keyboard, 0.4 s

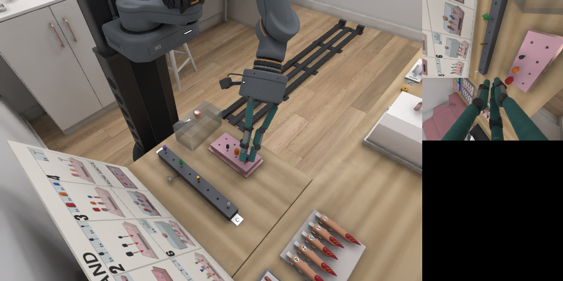R 65 486 344, -23 77 -60, -39 49 78, 13. Base. Camera 577, -3 78 63, 100 4 0

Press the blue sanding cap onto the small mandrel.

> a11 r5 w21 k12 q4 j9 x6
